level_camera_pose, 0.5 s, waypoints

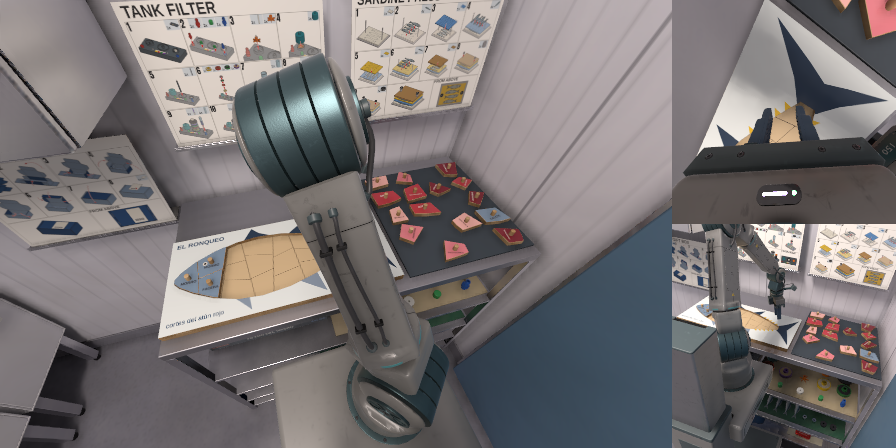R 24 563 503, 8 99 10, 79 0 -61, 33. Base. Head -17 49. Camera 641, 0 75 66, 100 0 0
R506641376508599510579500439033 B500500500 E500500

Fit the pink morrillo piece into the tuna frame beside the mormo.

R549643396500600500594500465033
